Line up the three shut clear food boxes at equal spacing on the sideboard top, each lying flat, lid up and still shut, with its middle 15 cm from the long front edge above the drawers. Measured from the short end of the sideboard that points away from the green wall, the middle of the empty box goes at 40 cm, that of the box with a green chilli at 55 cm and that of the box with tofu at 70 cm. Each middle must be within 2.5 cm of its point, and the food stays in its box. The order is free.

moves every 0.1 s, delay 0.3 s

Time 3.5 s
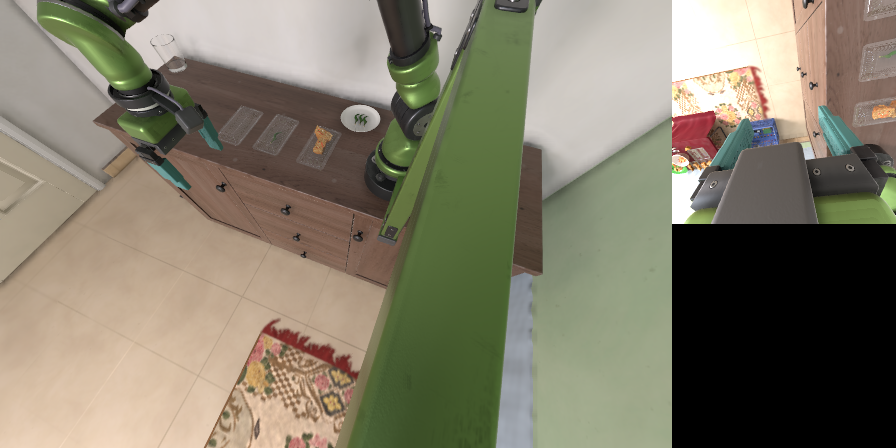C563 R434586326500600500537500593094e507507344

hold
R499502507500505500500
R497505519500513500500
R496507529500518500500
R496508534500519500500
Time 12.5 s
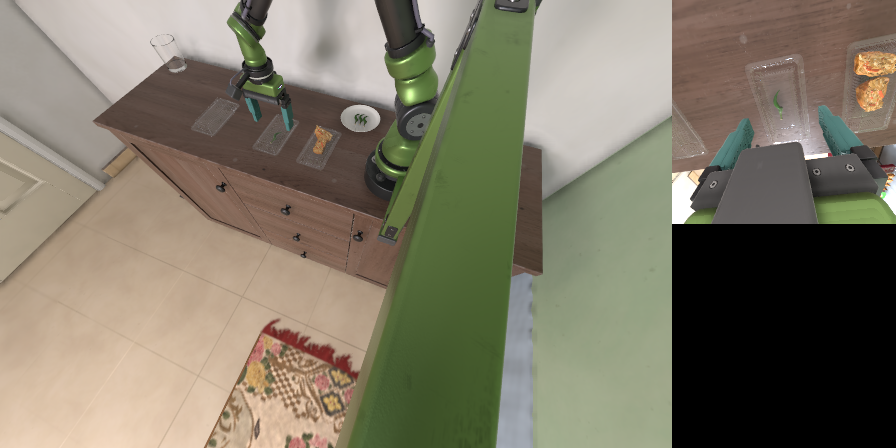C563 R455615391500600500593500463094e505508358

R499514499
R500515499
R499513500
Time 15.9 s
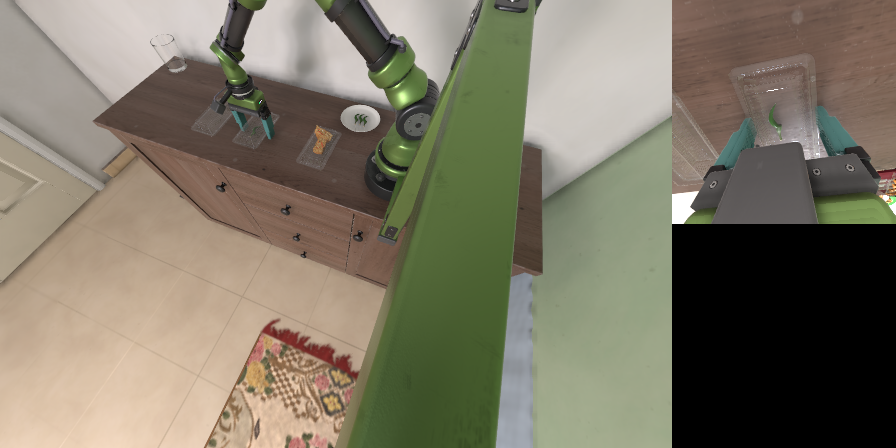C563 R438629398500600500593500463086e487522363

hold
R500495500
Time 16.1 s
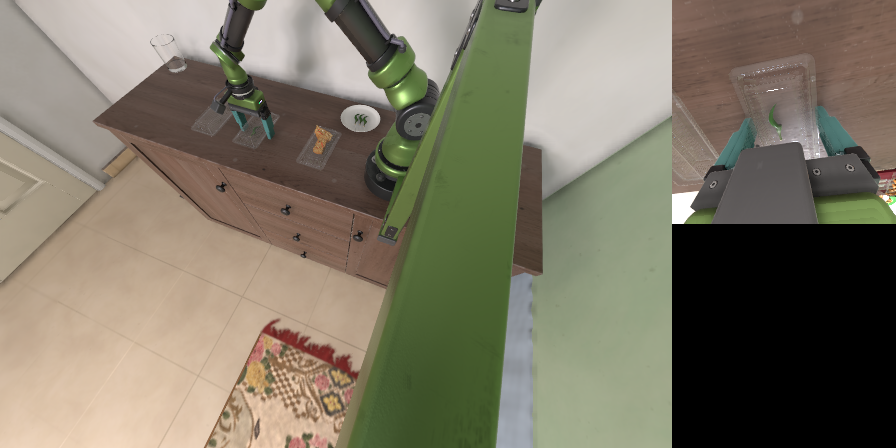C563 R438629398500600500593500463086e487522363

R500486500
R500475500
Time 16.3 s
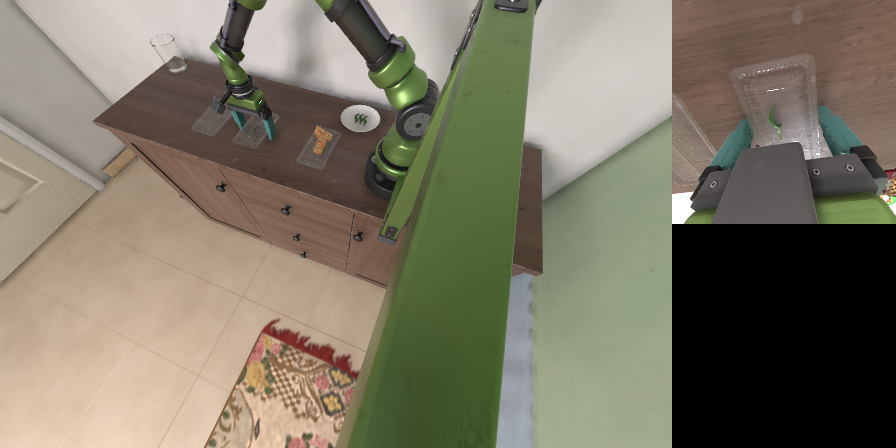C563 R438629398500600500593500463094e487522363

R501466500
R509462497
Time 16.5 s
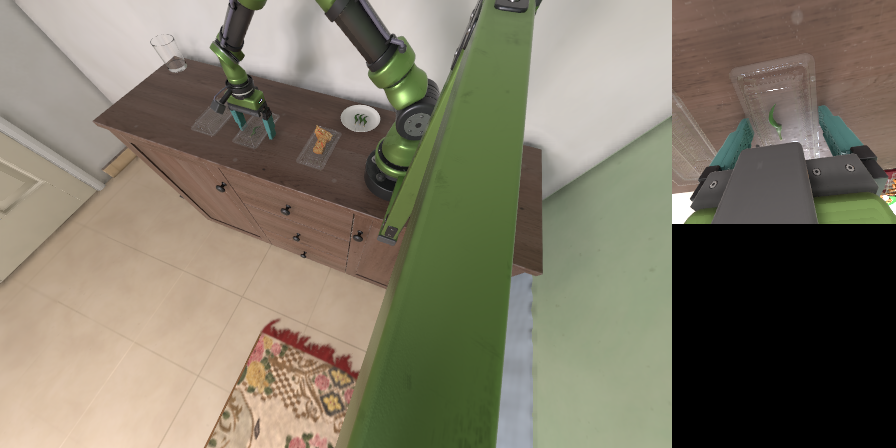C563 R438627398500600500593500463094e488520363

R523464493
R538474490
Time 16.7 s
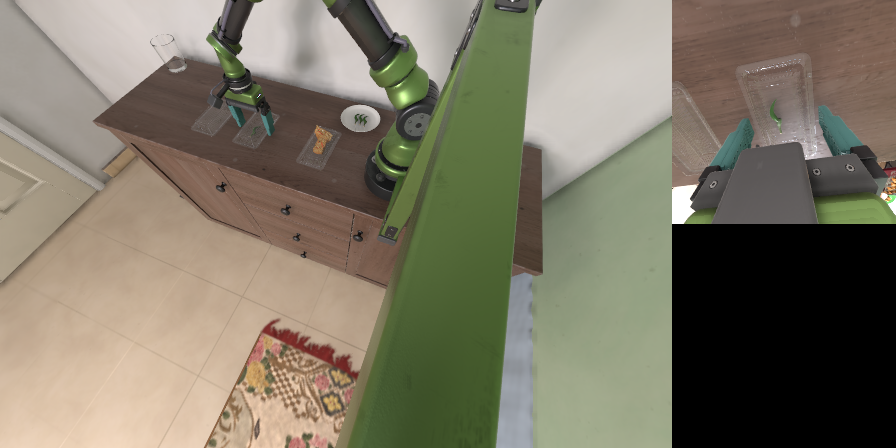C563 R438621397500600500593500463094e491517361

R549488487
R554498485
